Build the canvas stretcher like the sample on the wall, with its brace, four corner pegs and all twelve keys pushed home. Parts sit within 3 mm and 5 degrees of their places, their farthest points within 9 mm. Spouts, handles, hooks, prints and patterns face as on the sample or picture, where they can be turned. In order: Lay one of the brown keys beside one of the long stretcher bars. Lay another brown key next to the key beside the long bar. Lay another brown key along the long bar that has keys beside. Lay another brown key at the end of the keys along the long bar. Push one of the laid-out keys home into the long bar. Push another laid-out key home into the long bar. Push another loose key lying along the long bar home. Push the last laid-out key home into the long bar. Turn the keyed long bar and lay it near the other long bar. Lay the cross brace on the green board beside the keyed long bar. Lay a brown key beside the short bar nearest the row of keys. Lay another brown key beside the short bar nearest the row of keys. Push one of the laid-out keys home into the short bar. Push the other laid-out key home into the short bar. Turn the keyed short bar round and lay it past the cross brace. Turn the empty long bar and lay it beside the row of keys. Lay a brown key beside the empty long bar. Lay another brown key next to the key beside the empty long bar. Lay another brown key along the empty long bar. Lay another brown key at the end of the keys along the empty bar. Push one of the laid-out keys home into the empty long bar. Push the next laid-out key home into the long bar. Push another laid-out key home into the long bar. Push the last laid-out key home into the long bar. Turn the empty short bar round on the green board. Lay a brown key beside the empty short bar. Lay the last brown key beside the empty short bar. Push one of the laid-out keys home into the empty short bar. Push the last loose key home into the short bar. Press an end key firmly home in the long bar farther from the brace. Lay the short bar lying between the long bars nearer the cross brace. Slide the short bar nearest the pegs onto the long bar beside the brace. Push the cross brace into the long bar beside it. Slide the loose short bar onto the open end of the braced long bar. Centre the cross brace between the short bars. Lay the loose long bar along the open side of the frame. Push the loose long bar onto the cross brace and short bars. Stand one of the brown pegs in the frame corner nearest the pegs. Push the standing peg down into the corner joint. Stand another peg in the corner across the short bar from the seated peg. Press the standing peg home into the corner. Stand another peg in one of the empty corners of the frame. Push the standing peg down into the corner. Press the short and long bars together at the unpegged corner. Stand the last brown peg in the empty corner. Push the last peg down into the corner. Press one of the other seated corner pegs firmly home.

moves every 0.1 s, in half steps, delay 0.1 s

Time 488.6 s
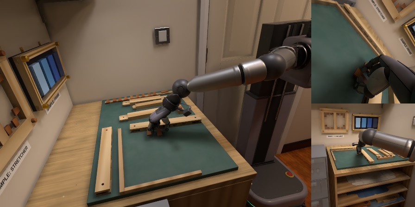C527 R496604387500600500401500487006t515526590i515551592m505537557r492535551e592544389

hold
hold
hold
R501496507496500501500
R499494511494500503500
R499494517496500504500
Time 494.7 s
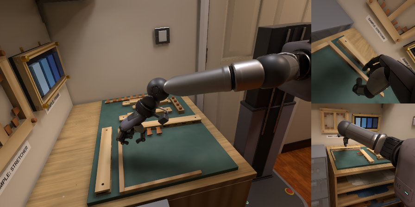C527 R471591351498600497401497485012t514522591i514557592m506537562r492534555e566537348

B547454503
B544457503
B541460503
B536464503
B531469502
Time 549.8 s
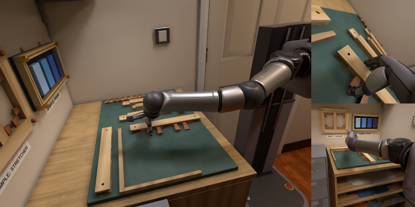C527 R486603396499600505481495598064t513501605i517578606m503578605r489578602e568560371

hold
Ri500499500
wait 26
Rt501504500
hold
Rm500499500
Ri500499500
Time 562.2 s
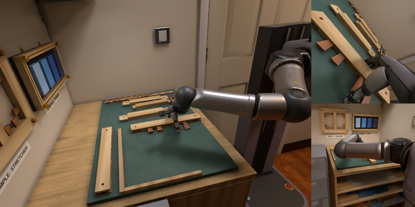C527 R513603400499600503480497598081t513487602i518591603m503591604r489591602e590562353

R508502503t500510501i500492501m500488500r500488500
R503500503t500493498i500497501m501500500r500501500
R501500507t500499500i500495501m500501500r500499500
R501498510t500512502i500488501m500494500r500498500
R499498511t501532503i499478499m500486499
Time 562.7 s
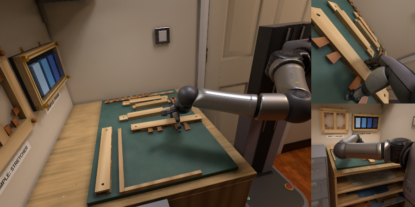C527 R514603401499600503480497598071t513496604i518578606m503581605r490580602e592562352

R499496511t501531501i499480498m500487499r500496500
Rt501525499i500481498m500491499r500496500
R501498507r500496500
Rt501525498i500481498r500496500
Rr500496500
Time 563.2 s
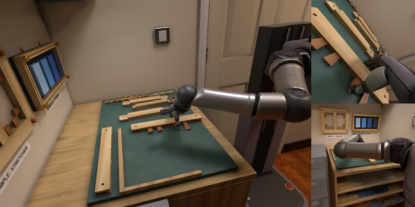C527 R513603403499600503480497598058t513503606i518573606m503574605r490575602e591562353

Rr500496500
Rr500496500
Ri499482498m500494500
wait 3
Rm500494499
hold
hold
Rt501519500i500486499m500496500
R503498497t500506500i500495500m500498500r500499500
Rt500499500i500501500m500501500r500501500
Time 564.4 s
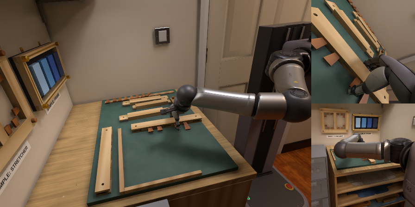C527 R513603403499600503480497598058t513502606i518573606m503573605r489573602e591562353

R502498496t500498500i500502500m500502500r500503500
Rt500498500i500504500m500504500r500504500
Rt500497500i500504500m500505500r500505500
R503498500t500494499i500509500m500509500r500510500
Rt500496499m500508500r500508500
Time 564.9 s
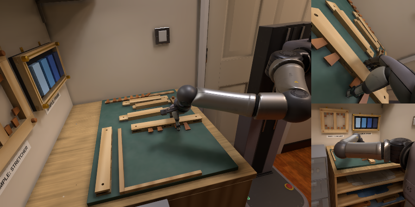C527 R513603402499600503480497598068t513497605i518578606m503578605r489578602e591562353

Rt500499500
hold
Rt499500500
R501490501t500499500
R501474501
R501460501
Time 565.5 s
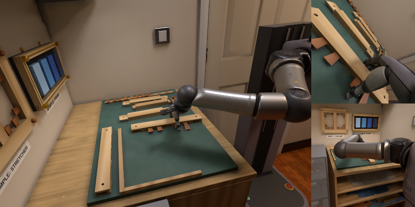C527 R514603402499600503480497598078t512494605i518584606m503585605r489585602e591562353

R503456500
R503462500
hold
R501488501
hold
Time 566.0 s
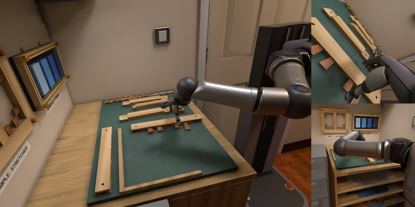C527 R514596402499600503480497598078t513494605i518584606m503585605r489585602e591559352

hold
hold
Rm500499500
Rt500499500i498502500m500488499r500494500
Rt500498499i497503499m501465487r500470494
Rt500497499i496504499m502456467r501453476
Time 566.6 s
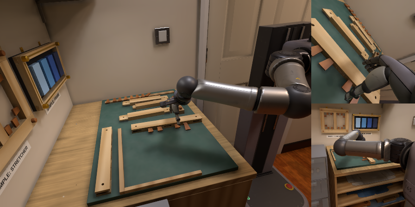C527 R514596402499600503480497598073t513492604i516586605m503569603r489574602e591558352

Rt500497499i497503499m502468462r502459457
Rm501487472
Rr501496478
Rm500499495
Rr501501496
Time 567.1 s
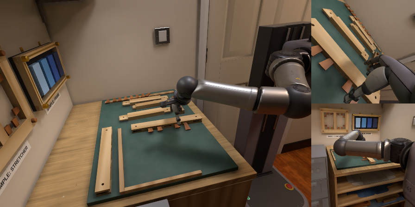C527 R514596402499600503480497598061t512490603i513589604m505537564r491533558e591558352

R497498497500492500500t500509500i499492501r500500498
R489498494500478500500t500514496i499488497r500500499e500504500
R476498489499458499500t500515489i500489493
R463496485500436497500t500512488i500488487
R454496482499420499500t501511491i501490490
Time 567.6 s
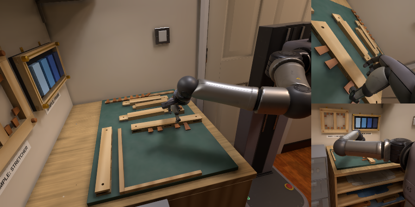C527 R510596401500600502461498592035t513507595i513573597m505536562r492534555e591557352

R449496482500410500500t501511496i501490494e490452504
R447496480500408500500t501509498i501491498e484444509
R446496479500406500500i500495500e475434517
R446498479500406500500t500502500i500495500e465432527
R444496480500404500500t500499500i500497500e451434539
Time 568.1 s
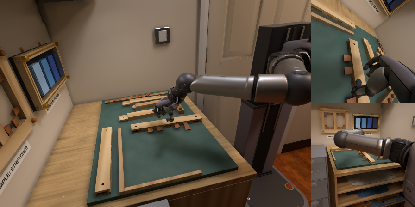C527 R499595396500600501414499551017t514519591i514560592m505536562r492534555e588545354

R449498482500406500500t500500499e444448545
R454498485500406500500t500500499e442460549
R461504487500418500500t500503499i501495498r500500499
R468512488500438500500t500502501i500499500r500500501
R475522490499460501500t500504500i500496499r500500499
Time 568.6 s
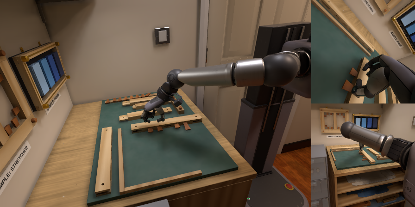C527 R489596393500600501400500493014t514520590i515556591m505536562r492534555e577538363

R485532492499478501500t500501501i499502501r500500501
R492530497
R497520497t500499500
Ri500501500
hold
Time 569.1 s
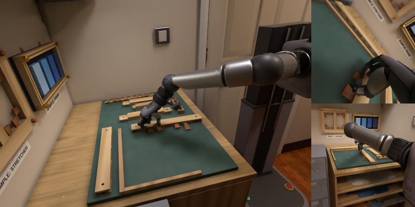C527 R487601392500600500401500484013t514521590i514558592m505536562r492534556e574539366

R503500500r500500499
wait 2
R503506500
R503514500
R503520500
R500518500
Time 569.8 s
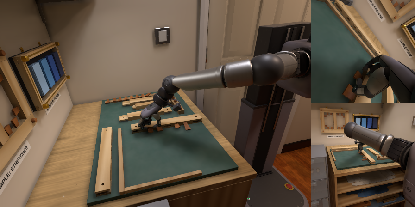C527 R487603392500600500401500484014t514521590i514558592m505536562r492534555e574539366

R500512500
hold
hold
R503500500t501504500i501496500
Rt501505500i501495500
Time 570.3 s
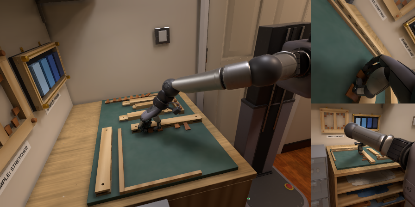C527 R487605392500600500401500484013t514521590i514558592m505536562r492534555e573540366

Ri500495500
Ri500495500
Rt500498500i500499500
Rt500500499i501497498m500500499r500500499
R503498500m500500497r500500497
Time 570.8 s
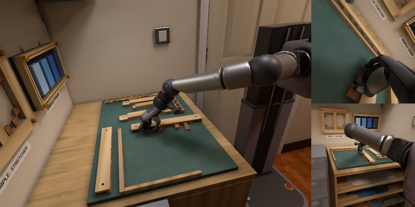C527 R487605392500600500401500484008t515524591i515553592m505536562r492534555e573540366

R503498497t500503499i500496499
R503498494m500500497
Rm500500497r500500498
hold
Rt501503499r500501498
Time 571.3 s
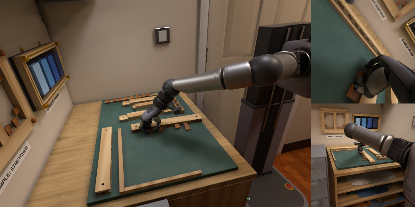C527 R487605391500600500401500484007t514524590i515552592m505536558r492534552e574539366

Rm500501499
hold
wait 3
Rt500501500i500499500
Rt500499500i500501500
Rt500497500i500502500
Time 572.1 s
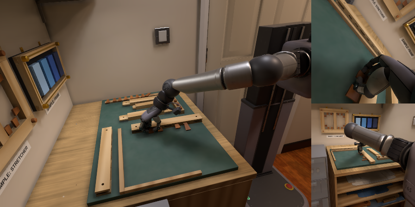C527 R487605391500600500401500484007t514524591i515552592m505537556r492535550e574539366

Rt500496500i500504500
Rt499495500i499505500
R503498500t499498500i499505500m500499503r500499502
Rt500499500m500499504r500499504
R503496500m500500505r500499504
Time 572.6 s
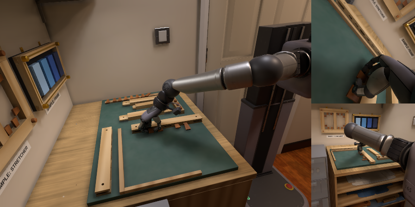C527 R487605391500600500401500484015t514520590i514558592m505537558r492534551e574539366

R503490500r500500503
R503478500m500500502
R506462500m500500501r500500501
R514448501t500501500i500499500m500500501r500500501
R545450502500498500500t500503500i500497499m500500499r500500499
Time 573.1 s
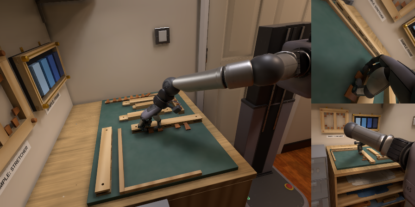C527 R487603391500600500401500484015t514520590i514559592m505537562r492534555e574539366

R582458507t500502500i500499500m500500501r500500501e551476464
R611474510t500502499i500498499m500500499r500500499
R628486511t500501500i500500501m500500501r500500501
R634494511t500499500i500501500
R632498512i500501500
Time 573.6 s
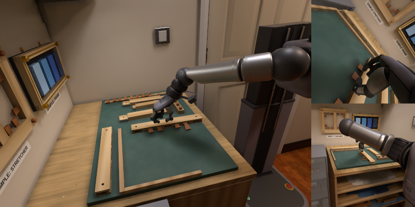C527 R503595392499600500401499483011t514523590i514557591m505537562r492534555e585533359

R613508511e568490471
R589520509
R556532506
R531536504
R515528502
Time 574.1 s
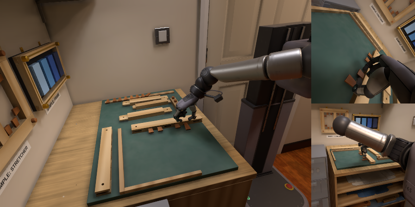C527 R524598394499600500401499483013t514521590i514557591m505537563r492534556e598531353

hold
hold
hold
hold
R500504500506500497500
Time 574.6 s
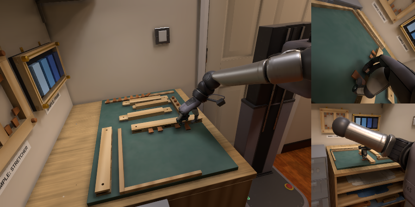C527 R525601394500600500401500483013t514521590i514557591m505537563r492534556e598532353

R499508501512502495500
R499510501516502494500
R500512503517502495500
R501516501
R501518501
